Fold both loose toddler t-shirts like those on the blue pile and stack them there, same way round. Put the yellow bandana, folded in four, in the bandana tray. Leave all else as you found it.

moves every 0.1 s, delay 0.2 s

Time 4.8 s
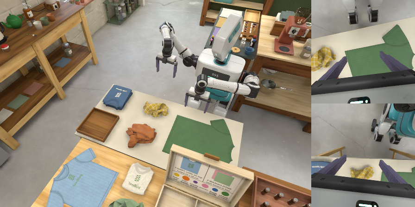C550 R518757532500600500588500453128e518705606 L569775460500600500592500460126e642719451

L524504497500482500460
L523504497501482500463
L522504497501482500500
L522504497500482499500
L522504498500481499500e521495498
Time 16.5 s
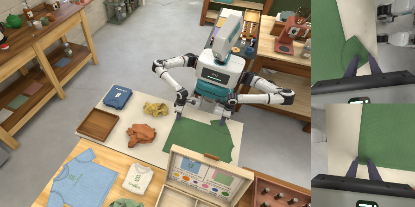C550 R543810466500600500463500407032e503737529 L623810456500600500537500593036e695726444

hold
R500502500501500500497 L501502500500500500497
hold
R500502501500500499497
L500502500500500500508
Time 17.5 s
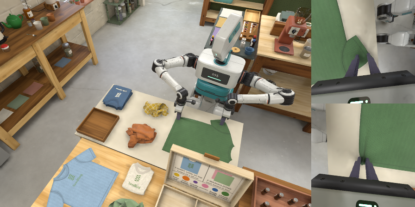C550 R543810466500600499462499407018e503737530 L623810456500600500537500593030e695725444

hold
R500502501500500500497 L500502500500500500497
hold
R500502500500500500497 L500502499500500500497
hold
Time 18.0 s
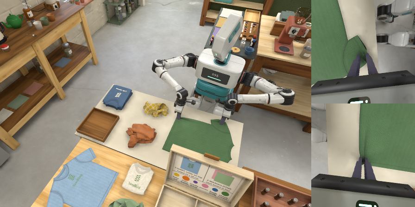C550 R543810466500600500463500407009e503737530 L623810456500600500537500593022e695726444

L501502500500500500497
hold
L500502500500500499497
hold
L500502500500500500497
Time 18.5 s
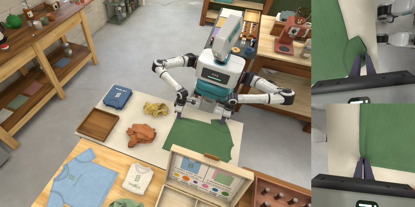C550 R543810466500600500463500407005e503737530 L623810456499600500537500593016e695726444

hold
L501502499500500500497
hold
L501502500500500500497
hold
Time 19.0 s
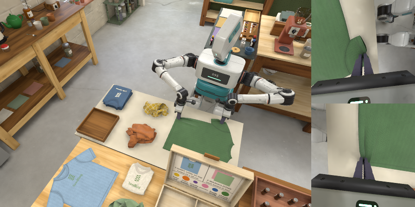C550 R543810466500600500463500407005e503737530 L623810456500600500537500593007e695726444

hold
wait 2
R501502503501500500497 L501502502500500499505
R502501506 L503501506
R503500510 L505500510
R504500512500500500505 L506500512
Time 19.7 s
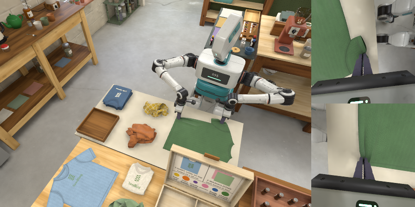C550 R543810466500600500463500407005e503737530 L623810456500600500537500593004e695726444

R505499513500500500505 L505499513
R505498513 L505499513
R505498513 L505499513e503495502
R505499513 L505498512e504495502
R505499513 L506498512e502496502
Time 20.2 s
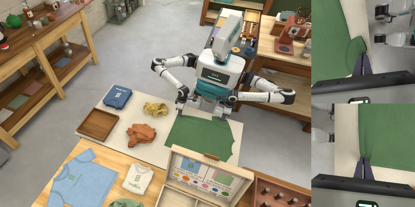C550 R545809473500600500463500407004e501736533 L625809462500600500537500593004e696725445

R505498512 L506498512
R504498510 L504499510
R503499507 L502499507
L501500504
R501500501
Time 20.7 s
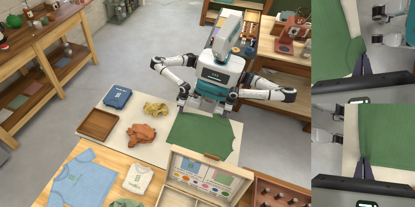C550 R548808479500600500463500407004e499735536 L628808469500600500537500593004e697723446

L500500500
hold
hold
R500499500 L500496499
R500497499 L499491498
R499495498 L498485496
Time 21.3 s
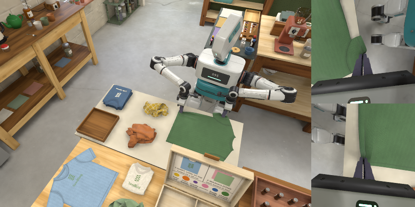C550 R548808480500600500463500407004e499735537 L628808470500600500537500593004e697723446

R499493498 L497481493
R499492497 L496479490
R498492496 L495478489
R497493495501500499500 L495479487
R498493495503500498500 L494480486e500493504
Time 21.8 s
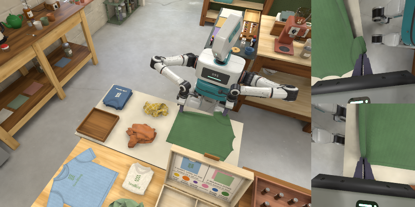C550 R548805479500600500463500407004e500734537 L627799466500600500537500593004e699721447

R498493495504500498500e505495493 L494482485e499493503
R497492494505500499500 L494483484e497494502
R497493493505500498500 L492485482
R497495493505500498500 L492489481501500500500
R497496493506500497500 L491492480503500499500
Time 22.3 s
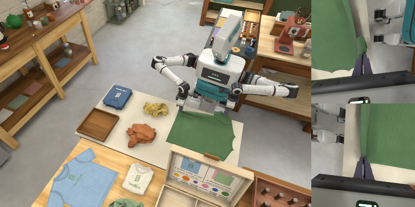C550 R546801476503600507463507407004e502732534 L624788458500600500537500593004e698717449

R497497493508500497500 L491494480504500498500
R497499492508500497500 L491495479505501498500
R497499492508500497500 L491496479505501498500
R497499493508500497500 L492497479505500498500
R497499494508500497500 L492499479505500498500
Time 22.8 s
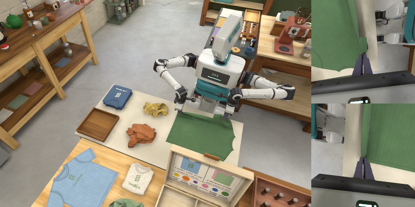C550 R545799472509598520464522409004e506733527 L619784447503600508537492592004e692718447

R497500494508500497500 L491502480506500497500
R498501495508500497500 L491504480506500497500e478503495
R498503495507500497500 L492507480506500497500
R498504496507500497500 L492509481506500497500
R498505497507500497500 L492512482507500497500
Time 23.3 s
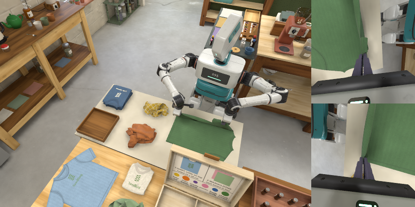C550 R543799468514593535466538414004e512736518 L614785435508598519536479591004e682721443

R498505497507500497500e514505486 L493513483507500497500
R499505497507500498500e516503486 L493514484506500497500
R500505498507500498500e517504485 L493515484506500497500
R500505499507500497500e517505486 L494517486507500497500
R499505499507500497500e519504486 L495518487507500497500
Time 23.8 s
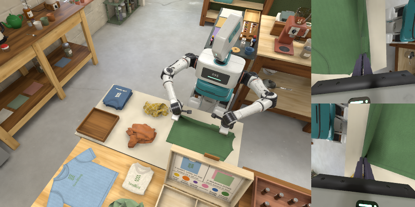C550 R543801467519587546468550419004e520740510 L611791427513594531535466587004e668727440

R501507501508499497500e526500484 L495519488506500497500
R501507501507500497500e530496483 L496520490505500498500
R499503499504500498500e527495486 L497518492504500498500
R499501499502500499500e521497490 L498513494503500498500
Re512498494 L499508498502500499500
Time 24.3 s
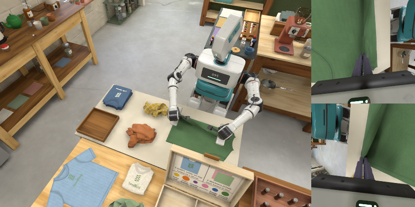C550 R543805466524578558471563428004e532741502 L608802419518588544533453582004e653739440

hold
L500500500
hold
hold
hold
hold
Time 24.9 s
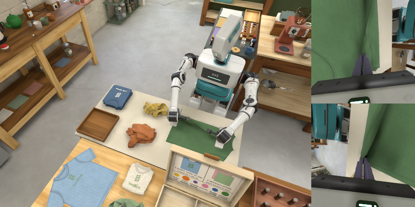C550 R543805466524577559472564428004e538739500 L607804418519587546532450581004e647743441

hold
R500501500
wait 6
R500500500501500500522 L500500500500500500522
hold
R500500501500500500500
hold
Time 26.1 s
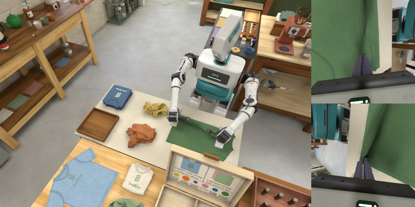C550 R543805466525577559472564428004e538740499 L607804418519587546532450581004e647743441

hold
hold
hold
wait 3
R497499494497500501500 L498499495497500501500
R495498487494500503500 L496497490494500502500
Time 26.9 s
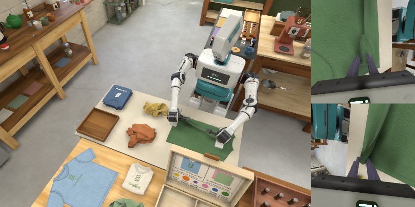C550 R543805467525577559472564429026e538740500 L607804418519587546532450581026e647743441

R492495481491500504500 L494494486491500504500
R491494477489500504500 L494492484490500505500
R491493479488500505500e493487507 L495491487490500505500
R493494483486500506500e481474515 L496492490490500504500
R493492485485500507500e479469519 L496491491490500504500
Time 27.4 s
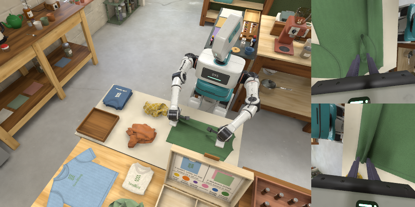C550 R540803459521585549469553421026e539738499 L605802413514592535534462586026e650739441

R493489484485500506500e483473519 L496489491490500504500
R493486483485500506500e485477518 L496488491490500504500
R493484483485500506500e485481517 L496487491490500505500
R493482482485500506500e487484516 L496485490490500505500
R492482481486500506500 L496484491490500504500
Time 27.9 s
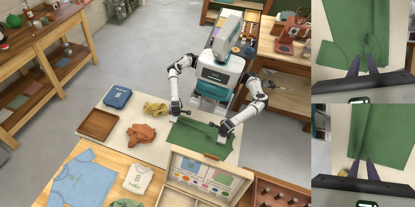C550 R536798450510596524464526410026e530725508 L603797408507598517537482591026e658731441

R493485484488500504500 L497487492492500503500
R496489489492500503500 L498491495495500503500
R498494494496500502500 L499495497497500502500
hold
hold
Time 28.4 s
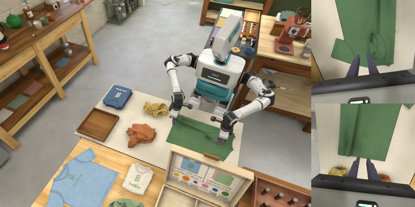C550 R532790442501600502463503407026e526718515 L601790403501600502537498593026e665725442

hold
hold
hold
R499501501
hold
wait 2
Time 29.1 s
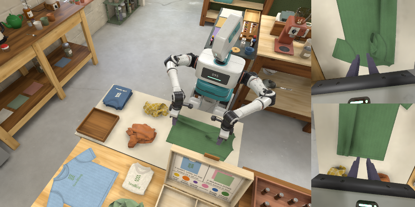C550 R532789441500600500463500407026e526717515 L601789403500600500537500593026e666725442

L502501506
L505503513
L508505519
L510507524e519492502
L510509527e519494502
L510510527
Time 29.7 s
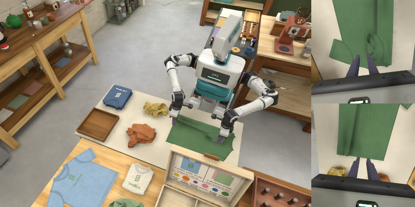C550 R532789441500600500463500407026e526717515 L602790407500600500537501593026e670724442

L509513525
L508515523
L507519522
L506522518
L503523508
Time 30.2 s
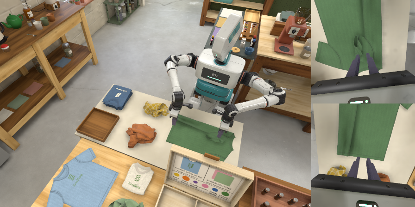C550 R532789441500600500463500407026e526717515 L608797422500600499537501593026e680723442

L499521496
L493514484
L490506476
L488502473
L488501472e480503498
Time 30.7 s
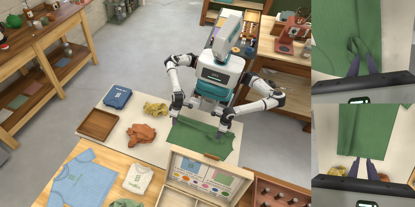C550 R532789441500600500463500407026e526717515 L608808423500600500537500593026e680727441

L489500472
L489499472
L488499472
L488497472
L490490476
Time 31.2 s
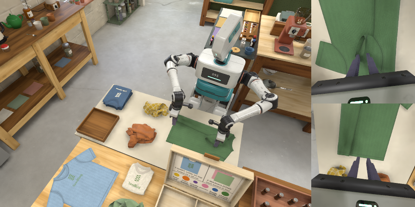C550 R532789441500600500463500407026e526717515 L602808408500600501537500593026e670730439

L492483480
L493482485
L495487490
L498493495
hold
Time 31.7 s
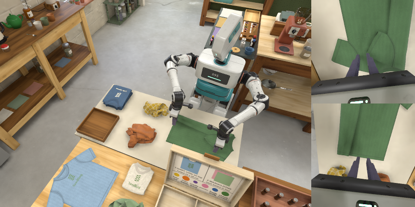C550 R532789441500600500463500407026e526717515 L597802396500600500537500593026e658732440

hold
hold
B504500500
B517500500
B533500500
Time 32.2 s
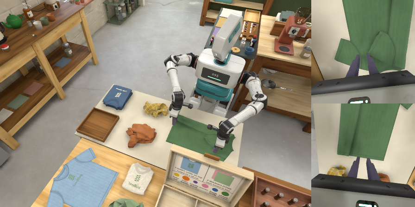C550 R532789441500600500463500407026e526717515 L597800395500600500537500593026e657732440

B543500500
B543500500
B534500500
B518500500
hold
